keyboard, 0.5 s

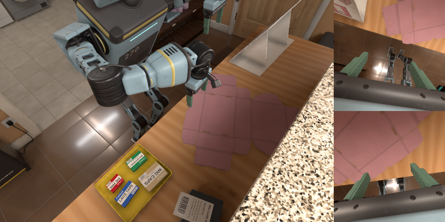R 80 631 539, 0 100 0, -62 0 -79, 95. L 168 499 832, 0 100 0, -62 0 -78, 96. Base. Camera 1590, -6 80 59, 100 7 0

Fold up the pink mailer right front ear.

R> a14 f53 s48 q11 x32 L> d18 f81 s71 q9 x20
